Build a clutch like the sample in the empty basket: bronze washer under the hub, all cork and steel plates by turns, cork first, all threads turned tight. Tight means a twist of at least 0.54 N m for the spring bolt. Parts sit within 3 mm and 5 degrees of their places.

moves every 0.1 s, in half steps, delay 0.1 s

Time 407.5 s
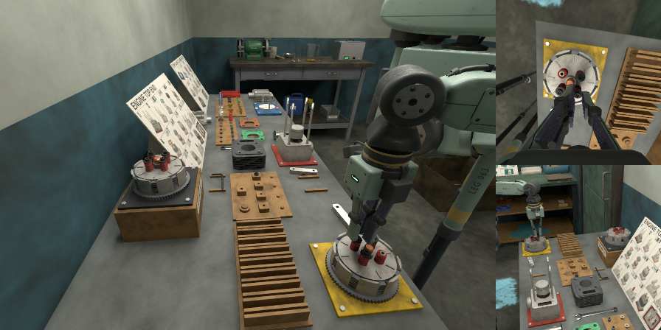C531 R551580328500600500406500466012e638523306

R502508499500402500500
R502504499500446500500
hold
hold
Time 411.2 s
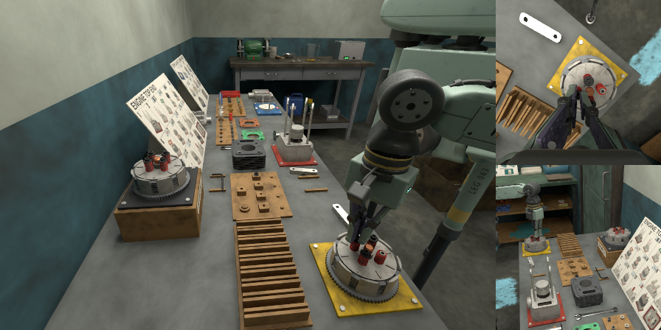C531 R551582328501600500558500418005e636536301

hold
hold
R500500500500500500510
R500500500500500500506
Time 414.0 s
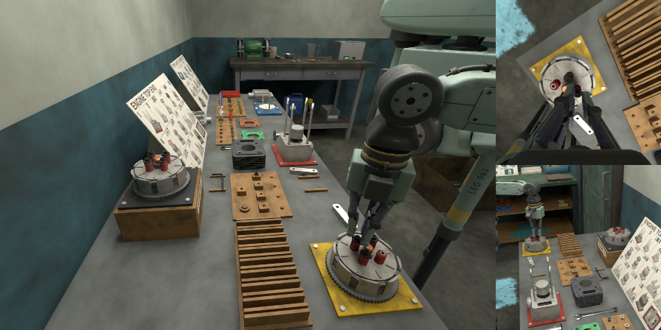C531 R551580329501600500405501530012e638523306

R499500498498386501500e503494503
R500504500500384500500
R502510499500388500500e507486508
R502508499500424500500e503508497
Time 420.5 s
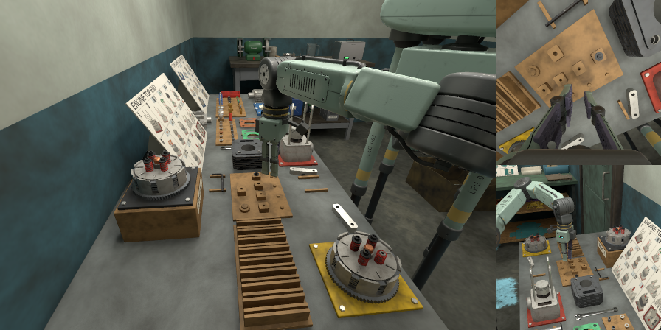C531 R515585393501600500536500593020e561523313

R457520576501430502500
R469514553501458502500
R482506526501480502500
R494502505501494502500
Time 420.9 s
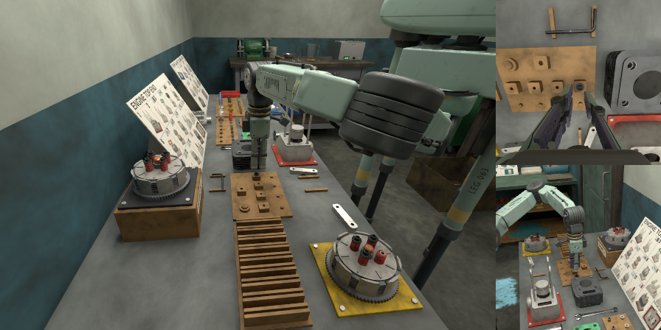C531 R507589408501600500492500600020e544525325

hold
hold
R500516500
R500534503
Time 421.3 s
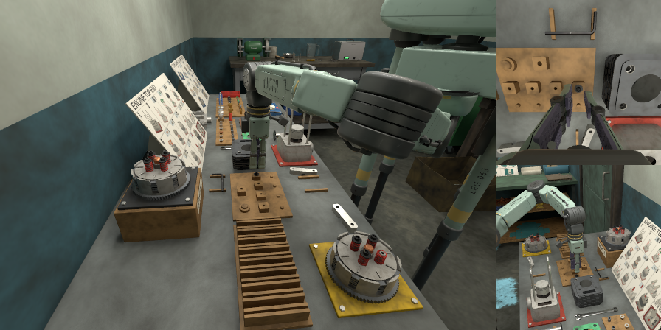C531 R506589408500600500490500600020e544525325

R500536503500498503500
R500528500
R500516500500500500500
R500506500
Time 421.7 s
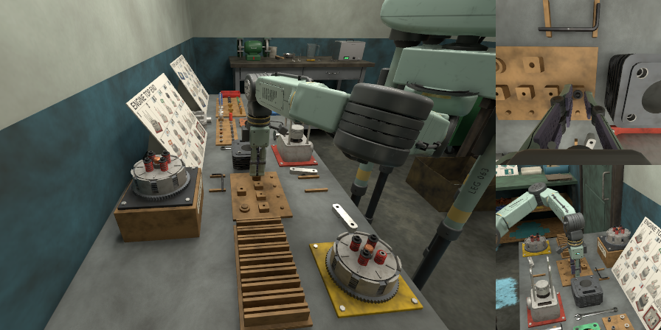C531 R506596408499600500490500599020e543528325

hold
hold
R500500500500500500480
R500500500
hold
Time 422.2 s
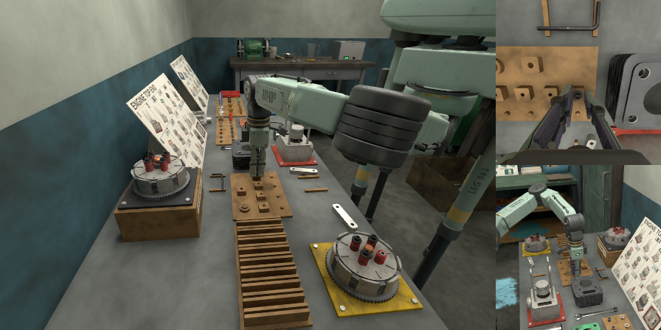C531 R506597408500600500490500599018e542529325

hold
hold
hold
hold
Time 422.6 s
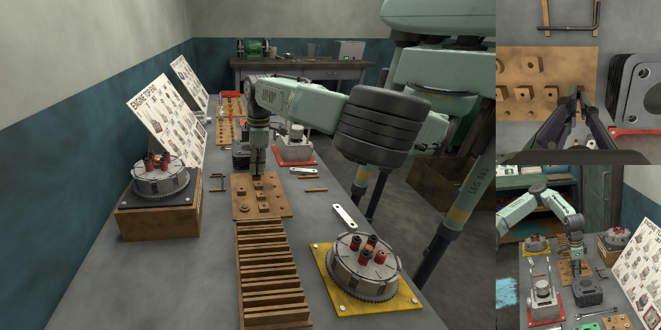C531 R506597408500600500490500599005e542529325

hold
R500494500
R500486500
R499478498e506484500
R499470498
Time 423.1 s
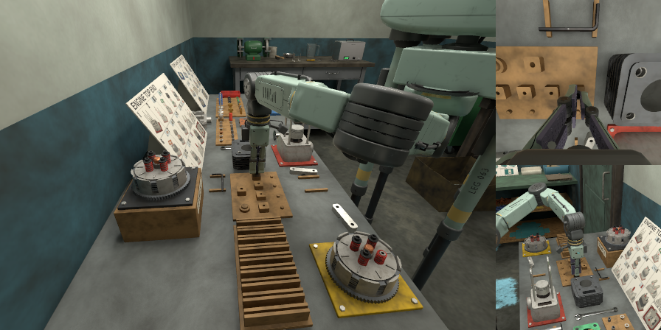C531 R506595408500600500490500599005e543528325

R505454493500494500500
R511432482500484500500e517496486
R526434457500464500500e538498465
R544458425499436498500e574484442
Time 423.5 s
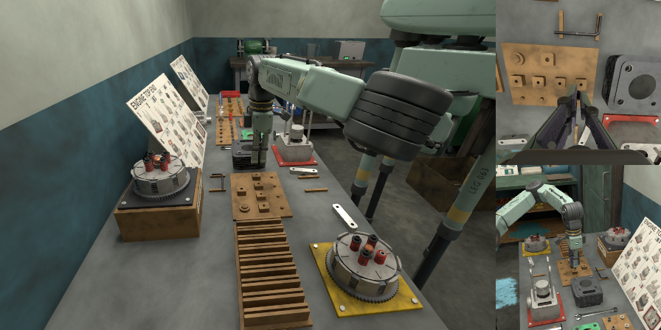C531 R508583405499600500481499598005e545525324

R557480404500418497500e604476431
R560488398500412497500e609504425
R560488398499412498500e612516430
R560490398499412498500e625502446
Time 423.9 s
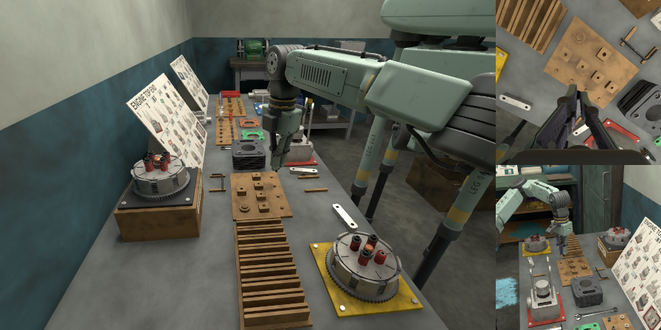C531 R520578385499600501429499570005e565523310

R562490397500410497500e639488459
R563488398500410497500
R562488397499410498500
R562488397499410498500
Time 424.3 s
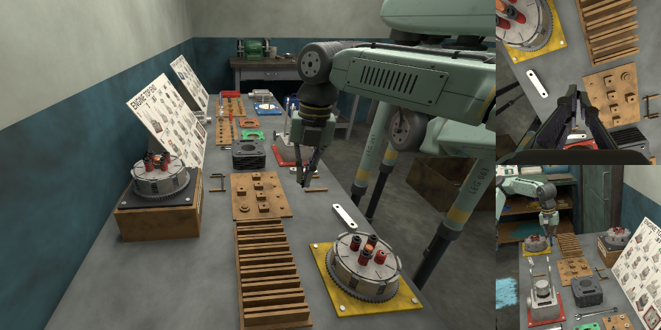C531 R534575363499600500401499511005e595523301

R560488401500414497500
R560488398499412498500
R555490405499418498500e620490532
R552492413499428498500e602490536
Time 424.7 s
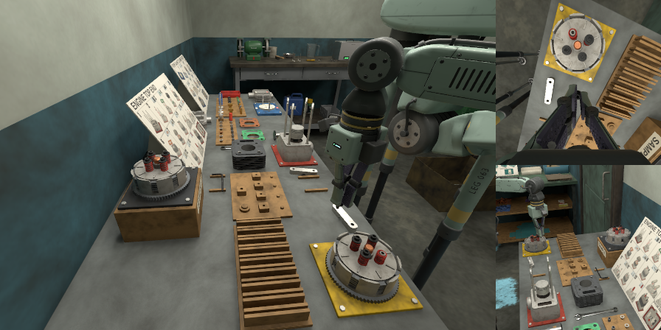C531 R547573341500600500415500448005e626522303

R544500425499446498500e576500530
R536512437499468498500e557512520
R529520448500486500500e545508519
R525524455e540504519
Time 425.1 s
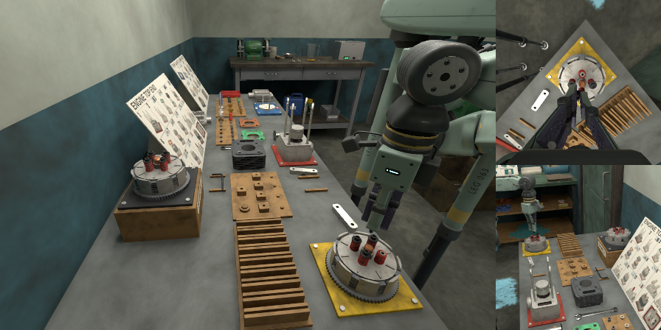C531 R556574326500600500438500422005e644522309

R518518472
R508508488
hold
R500500500
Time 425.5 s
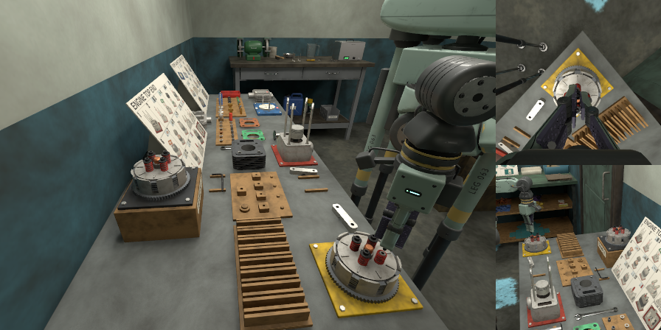C531 R560577321500600500438500421005e650524312

hold
R500506500
R500514500499498498500
R498518501
R498520501
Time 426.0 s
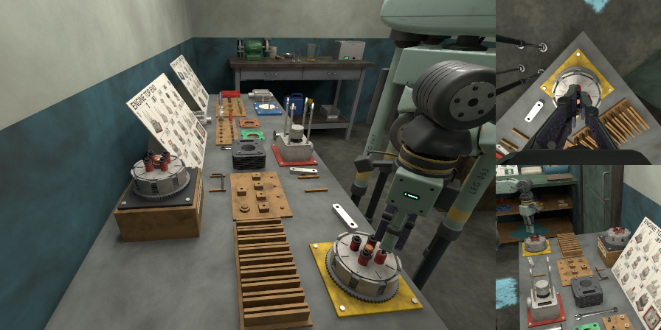C531 R560579321501600500439500421005e649524312

R500514500
R502506499
R500504500
hold
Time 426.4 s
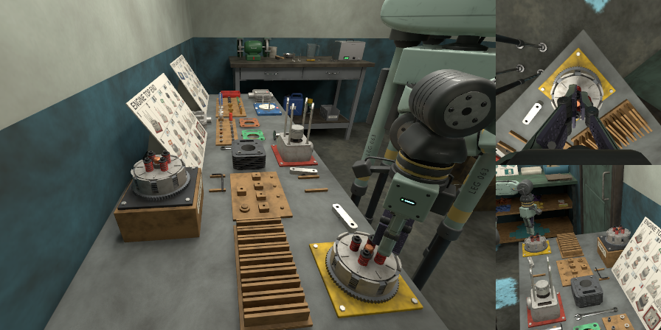C531 R560581321500600500439500421005e649525311

hold
R500506500501550502500
R501506502501598502500
R500506503500616500500e493558477
R500506503500618500500e490540485
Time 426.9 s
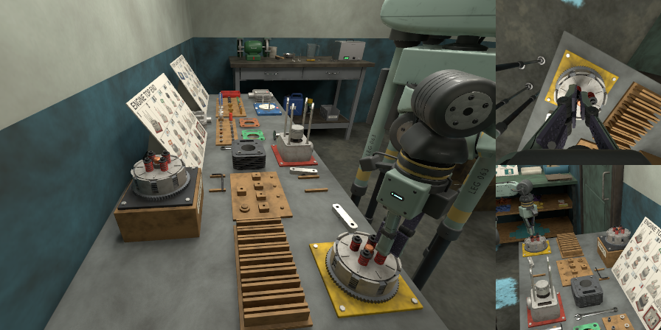C531 R560581321499600500410499456005e649531309

R500506503500618500500e495518494
R500506503500618500500e496514495
R501506502499616498500e499504498
R501506502499616498500e501496502
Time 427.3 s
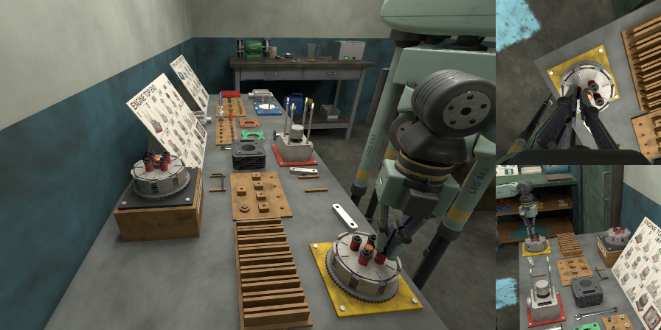C531 R560581321499600500409499541005e648536307

R501506502500618500500e500504500
R501506502500616500500e503496503
R501506502499616498500e500506497
R501506502499616498500e502504499
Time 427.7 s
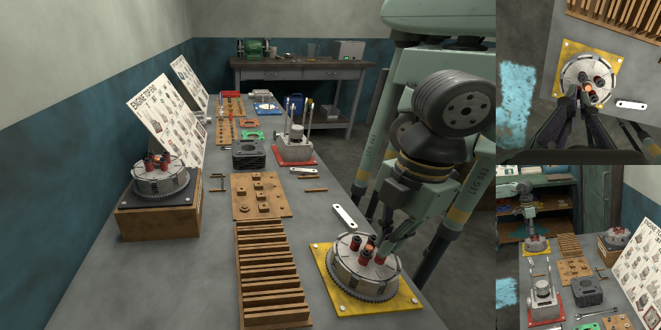C531 R560581322499600500473500596005e648536307

R503506500500618500500e500508500
R503508500500616500500e504504502
R502508499500618500500e503496503
R500506500499616498500e503498500
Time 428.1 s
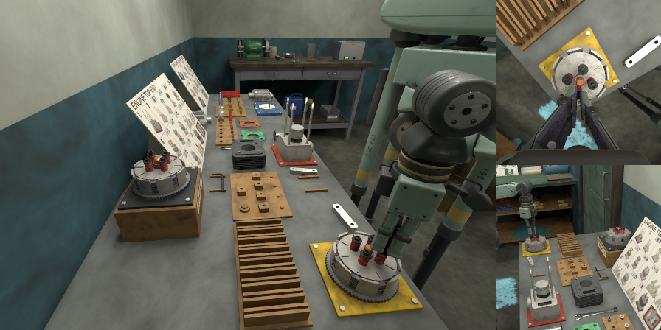C531 R560581322499600500556500583005e648536307

R500506500499618498500e500506497
R502508499500616500500e502510499
R502508499500614500500e505500503
R500508500500616500500e500504500
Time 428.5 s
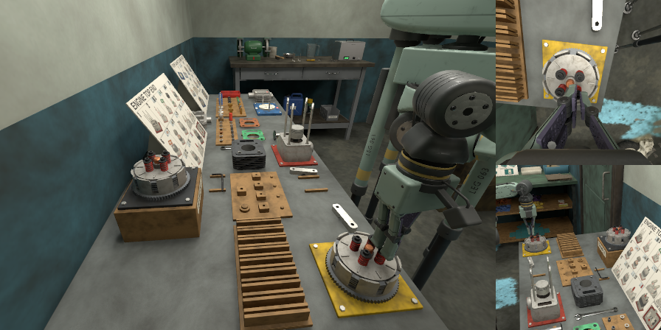C531 R561581321499600500600501510005e648537307

R499506498499618498500e500498500
R499506498500618500500e497510497
R500508500500618500500e500504500
R500508500500608500500e497510497
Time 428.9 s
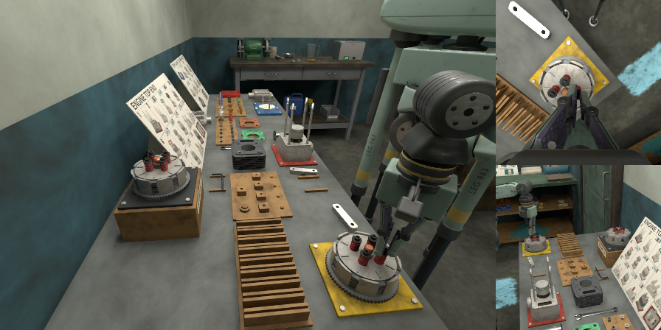C531 R560581321499600500571500430005e648537307

R500506500500568500500e496516495
R500506500500526500500
hold
hold
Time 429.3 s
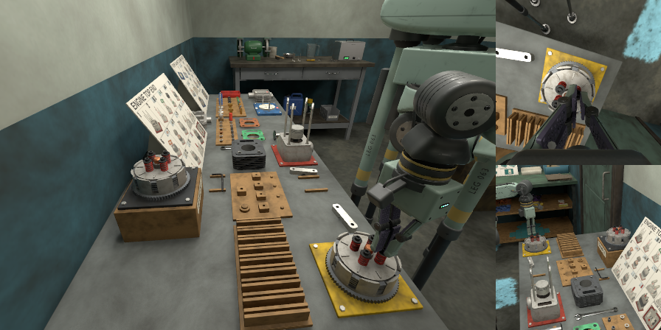C531 R560581321499600500537500407005e648538306

R500500500
hold
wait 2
R500500500500500500510
R500500500500500500506
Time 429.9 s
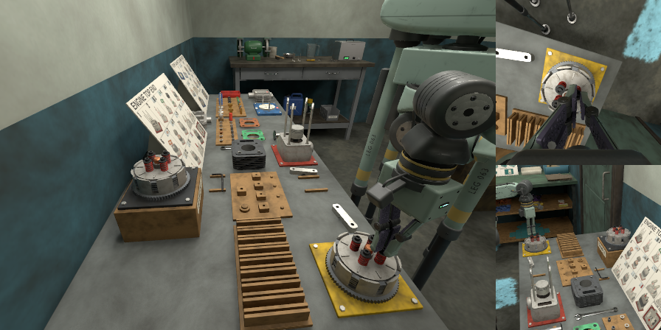C531 R560581321499600500537500407005e648538306

hold
hold
R500500500500496500500
R500500500500462500500
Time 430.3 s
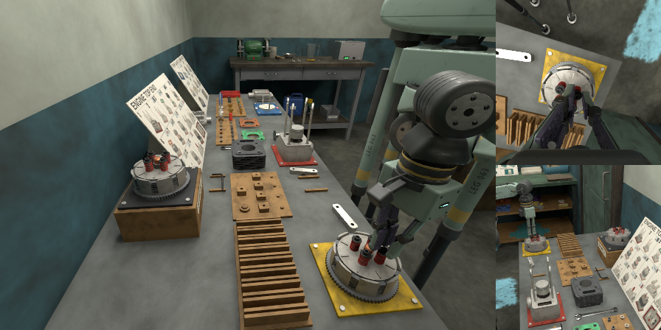C531 R560581321499600500537500407012e648538306

R501498502502416499500e510458515
R501498502502390499500
R501498502500386500500e514442525
R501500502501386502500e512440529
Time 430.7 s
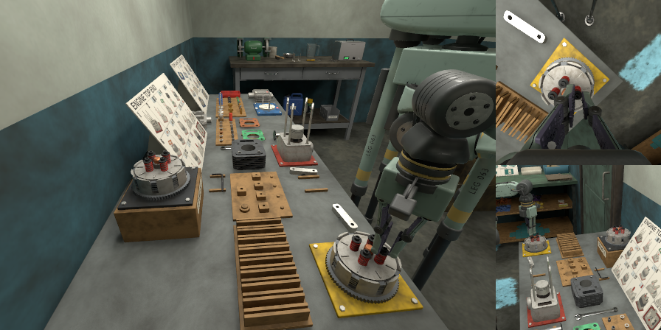C531 R560581321500600500579500439012e649531309

R501500502501384502500e507466518
R500500503500386500500e501490504
R498502501500384500500e502502499
R498500501500386500500e502502499
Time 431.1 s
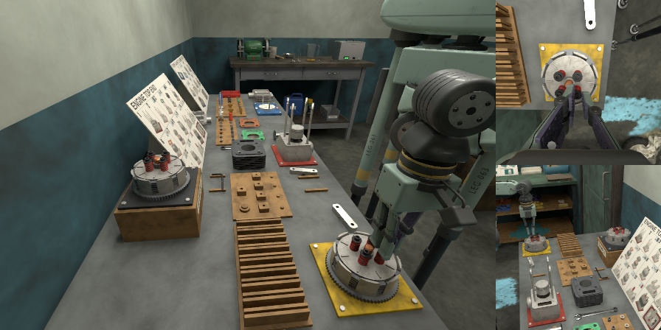C531 R561581321500600500598500521012e651523313

R498500501501384502500e501498502
R498500501503386500500e499502498
R500500500502386499500e499500498
R500500500500384500500e498496501
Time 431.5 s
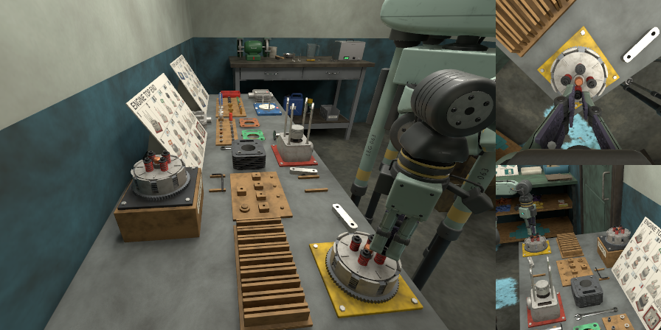C531 R560581322499600500547500588012e651523313

R498500501500386500500e497504497
R498500501500382500500e499498498
R499500498500384500500e500498500
R499500498503384500500e499508496
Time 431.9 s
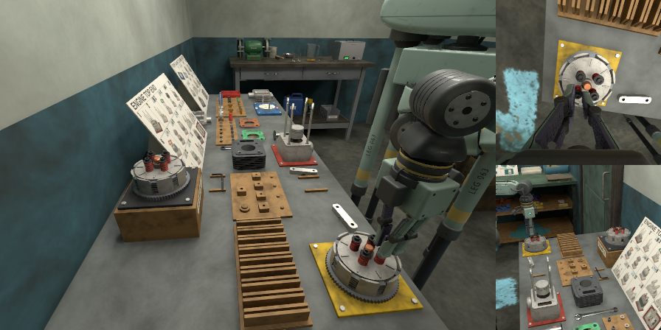C531 R560581322500600500463500593012e650523312

R499500498503386500500e500498500
R499500498500382500500e500498500
R499500498500386500500e499510496
R499500498500386500500e501498502
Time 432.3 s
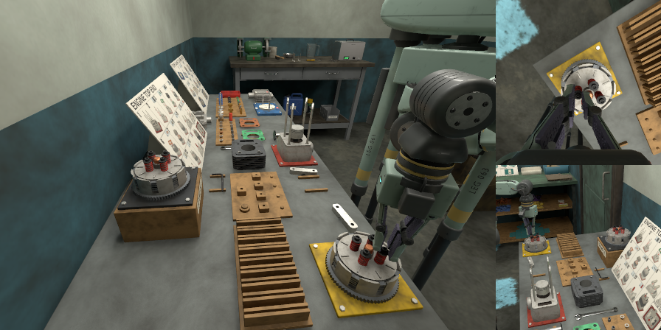C531 R560581321500600500405500530012e650523312

R500500497500382500500e500498500
R502502499500384500500
R500504500501388502500e503496503
R500504500501424502500e502510499
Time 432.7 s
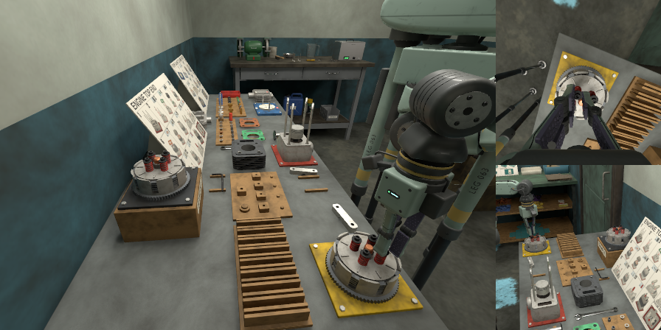C531 R560581321500600500415500447012e650521313

R500502500500470500500
hold
R500500500500500500500
R500500500500500500488
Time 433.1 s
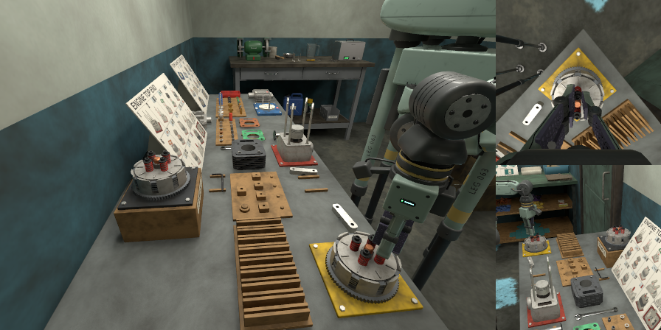C531 R560581321500600500438500421012e650522313

hold
hold
hold
hold
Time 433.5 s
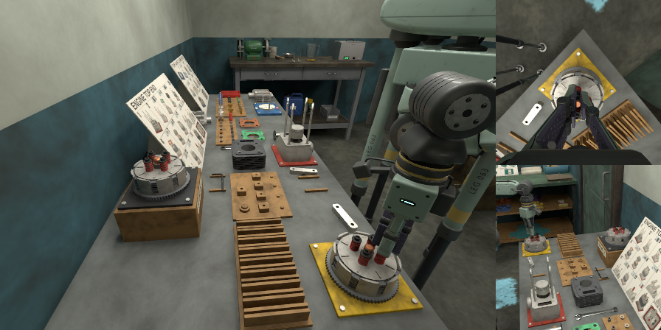C531 R560581321500600500438500421006e650522313

hold
R500500500500504500500
R500500500500540500500
R500498500500586500500
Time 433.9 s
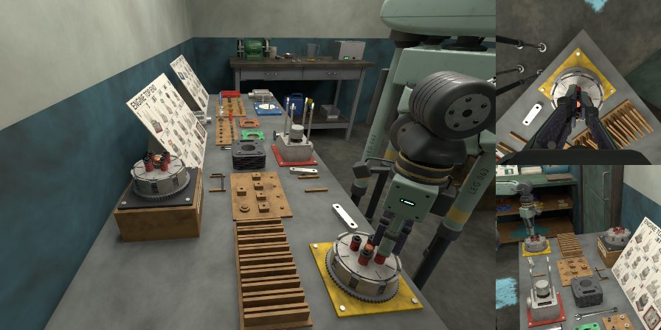C531 R560581321500600500438500422005e650522313

R498498501500610500500
R498498501500614500500e488552476
R498498501500614500500e491538484
R501500502500616500500e495516494
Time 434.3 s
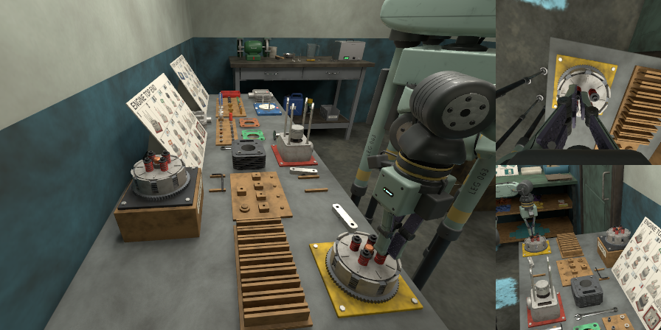C531 R560581321500600500401500484005e648533308

R501500502500616500500e501498502
R501498502497618500500e500500500
R501498502497616500500e499504498
R501498502500616500500e499504498
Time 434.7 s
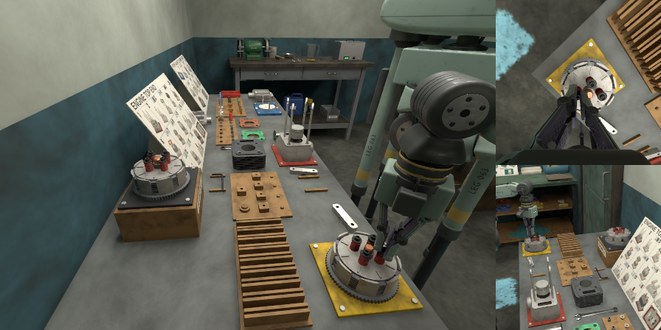C531 R560581321500600500424500565005e648536307

R501500502500614500500e500494503
R502500499500614500500e500502500
R502500499500616500500e501498502
R502500499497614500500e503492503
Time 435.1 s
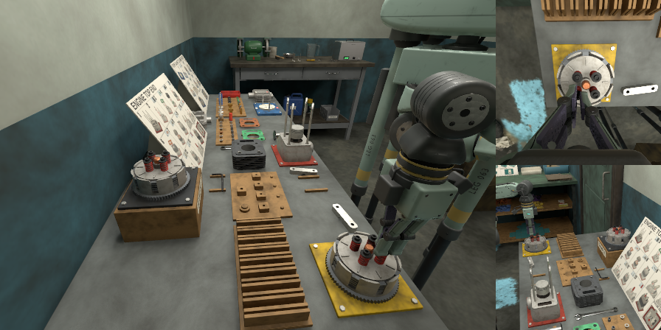C531 R560581322500600501502499600005e648537307

R502500499498614501500e501500502
R502500499498614501500e503498503
R502500499498616501500e500506500
R500500500498616501500e500502500
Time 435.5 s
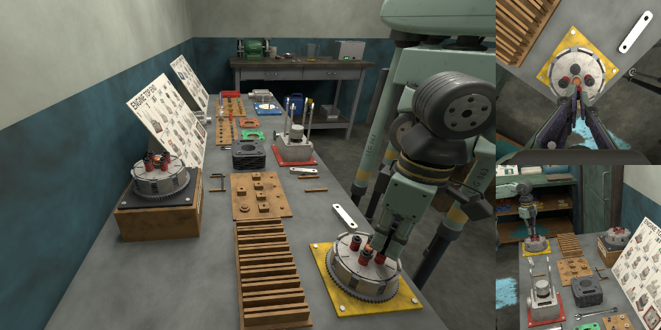C531 R560581321500600500577500563005e649536307

R499500498500614500500e497506497
R499500498500614500500e501494502
R499500498498616501500e501498502
R500500500498618501500e501498502
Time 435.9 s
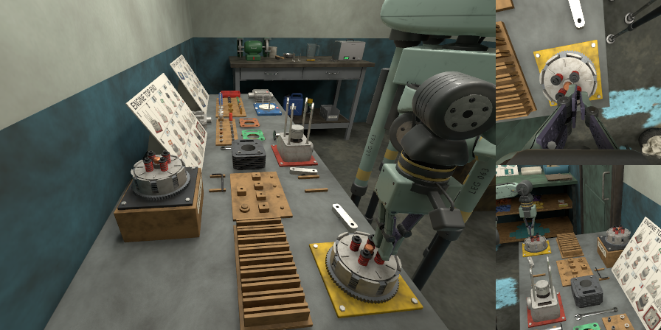C531 R560581321500600501598500482005e648536307

R499500498498616501500e501498502
R499500498500610500500e500500500
R499500498500576500500
R500500500500530500500
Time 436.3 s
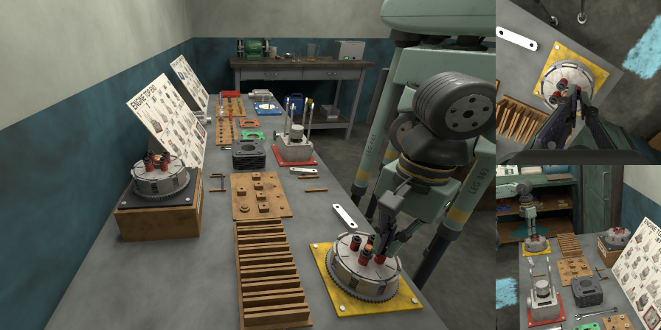C531 R560581321500600500549500413005e648536307

hold
hold
R500500500500500500510
R500500500500500500506
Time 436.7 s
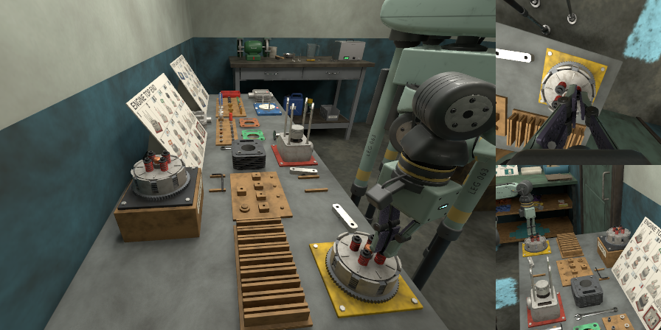C531 R560581321500600500537500407005e648537307

hold
hold
R500500500500496500500
R500496500500460500500e505474509
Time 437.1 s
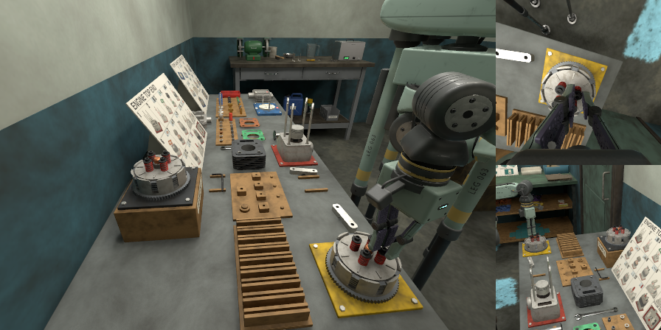C531 R560581321500600500537500407012e648537307

R501494502500416500500
R501496502500392500500e512442524
R501498502500386500500
R501498502500386500500
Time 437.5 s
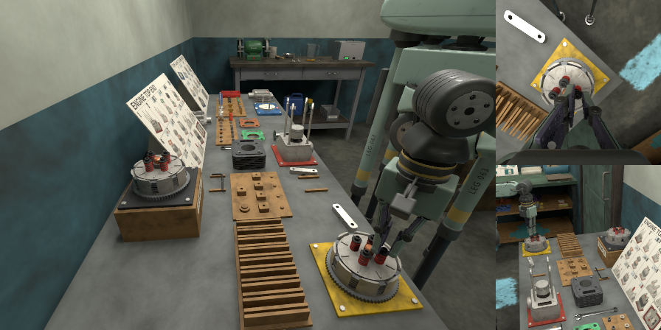C531 R560581321500600500579500439012e650529310

R501500502501382502500e506472516
R501500502501382502500e500498503
R500500500501384502500e497508497
R498500501500388500500e499500498
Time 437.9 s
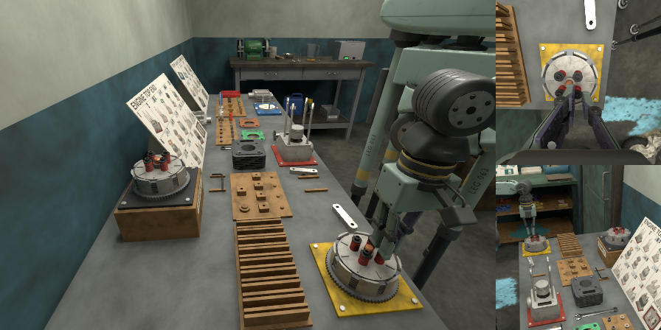C531 R561580321500600500598500522012e651523313

R500500503502382499500e497502497
R498500501503382500500e500500500
R497500500501382502500e499502498
R498500501500384500500e499500498
